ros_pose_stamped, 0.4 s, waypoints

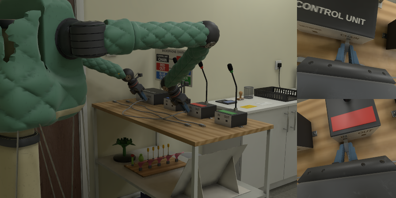R 936 -118 43, 59 -19 -78, -30 -95 0, 14. L 1064 295 42, 58 -20 -79, -31 -95 1, 14. Base. Camera -907 -1302 529, 77 61 -19, 62 -78 0
right_pose: {position: {x: 0.9361, y: -0.1184, z: 0.0433}, orientation: {x: 0.933, y: -0.142, z: 0.326, w: 0.050}}
right_gripper: {position: 0.0137}
left_pose: {position: {x: 1.0640, y: 0.2954, z: 0.0422}, orientation: {x: 0.934, y: -0.145, z: 0.322, w: 0.056}}
left_gripper: {position: 0.0139}
base: {forward: 0.0000, left: 0.0000, turn_left: 0.000}

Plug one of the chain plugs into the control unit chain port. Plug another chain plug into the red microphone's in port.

right_pose: {position: {x: 0.9492, y: -0.1229, z: 0.0452}, orientation: {x: 0.934, y: -0.142, z: 0.326, w: 0.051}}
right_gripper: {position: 0.0001}
left_pose: {position: {x: 1.0763, y: 0.2912, z: 0.0445}, orientation: {x: 0.933, y: -0.145, z: 0.324, w: 0.054}}
left_gripper: {position: 0.0000}
base: {forward: -0.0002, left: 0.0000, turn_left: 0.001}
